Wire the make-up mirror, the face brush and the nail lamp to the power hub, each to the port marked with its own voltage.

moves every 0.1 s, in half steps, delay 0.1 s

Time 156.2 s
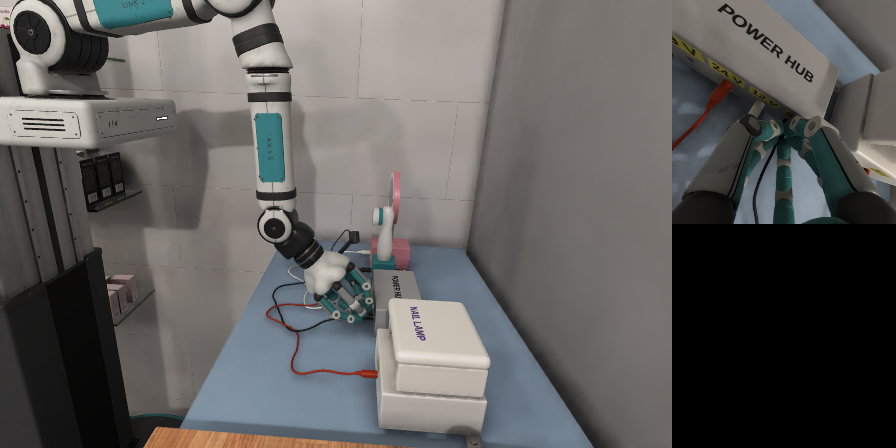C519 R518612421569572497473522406009t500488645i510496645m506509645r491512647l486495647e459466426

hold
hold
R507498497
R495502497
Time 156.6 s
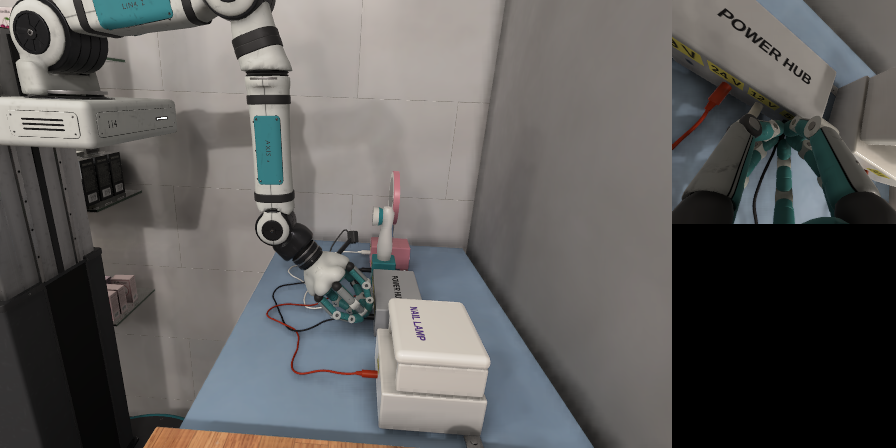C519 R518611421571570497474522406010t500488645i510496645m506509645r491513647l485496647e459467425

R489504498
R488502500499500497500t500501500i498501500
R488498500t500499500i501500500m501500499r500497498l501502498
R491494499t500495501i505499501m503504501r497501500l496501500
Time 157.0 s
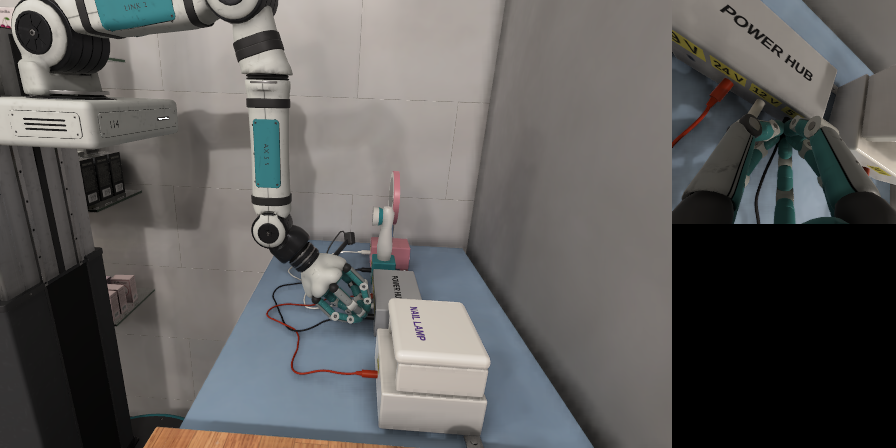C519 R517612421572569496474522406008t500487645i511496645m506509645r494512646l488494646e460468425

R491490499t500493501i508498501m505507501r495504500l493500500
R491484499l493499500
R488478500r497504501
R482472498r498502501
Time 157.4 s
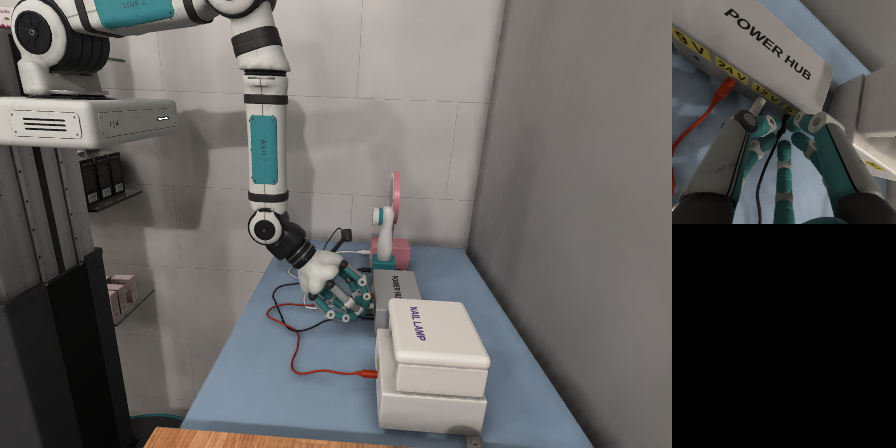C519 R515610421572569496474522406021t500481646i517495646m511515646r489515646l482494646e459466425

R457458493499506502500t500496500i504498500m503504500r497504500l496499500
R432448487500514504500t500493500i507497500m504506500r495506500l493498500
R417452477501524506500t500490500i510497500m506509500r494508500l491497500
R414462471502530508500t500490500i510497500m506509500r494508500l490497500
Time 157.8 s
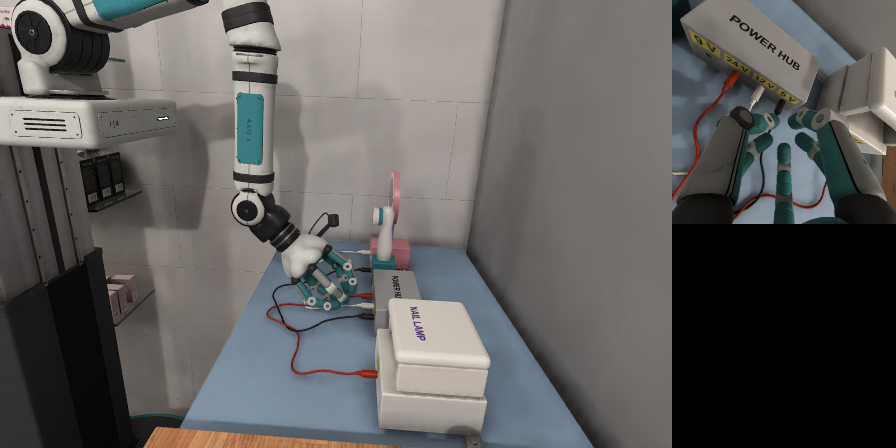C519 R505601420571570491467522408032t500476646i522492646m514519646r486520646l477493646e457457425

R422472473502526508500
R438480479501520506500m503503501l496499501
R457486486500514504500
R473490494501506503500
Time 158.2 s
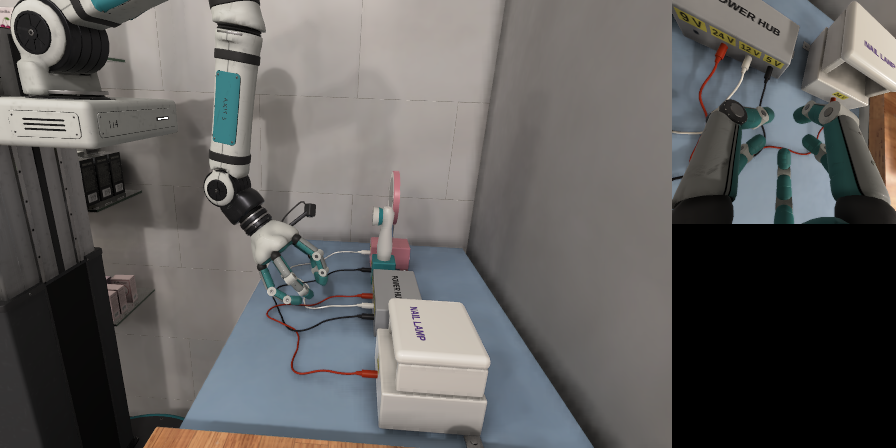C519 R490596414565574481451521415049t500467646i530490646m519526646r481526646l469490646e453448426

hold
R497498498
hold
hold
hold
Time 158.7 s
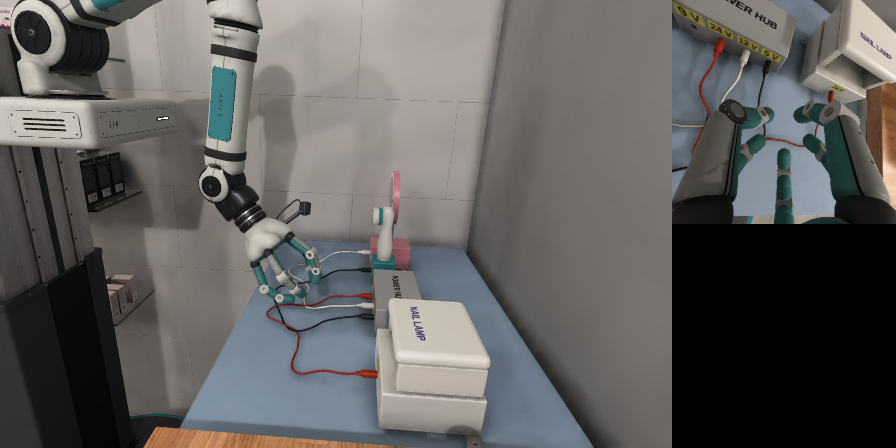C519 R487595414564574480449521416049t500467646i531490646m520526647r481526646l469490647e452447426

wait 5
R497498501500502500500
hold
R498498499
hold
hold
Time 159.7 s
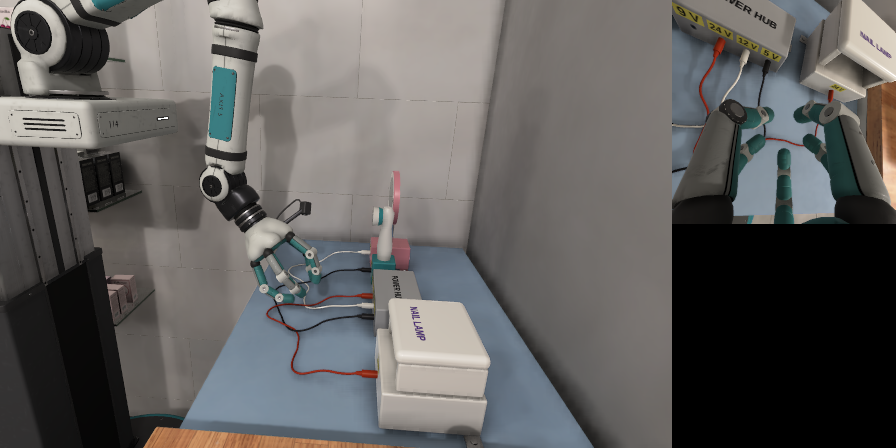C519 R487595414563575479449520417049t500467646i531490646m520526647r481526646l469490647e452447426

hold
hold
hold
hold
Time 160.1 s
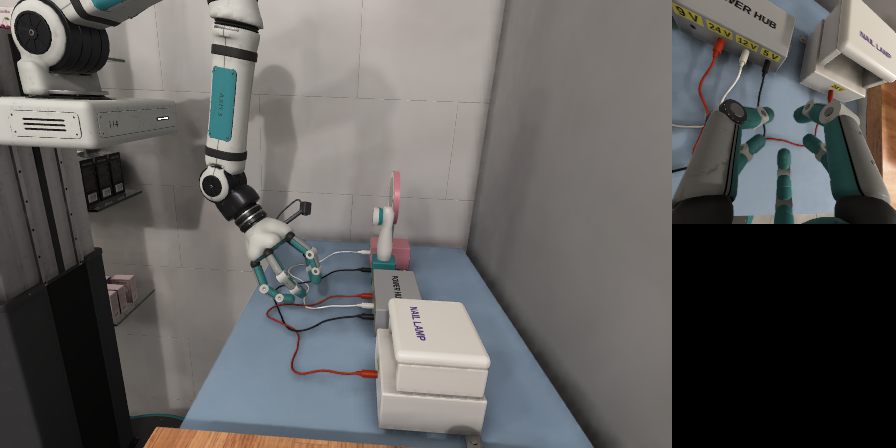C519 R487595414563575479449520417049t500467646i531490646m520526647r481526646l469490647e452447426

done
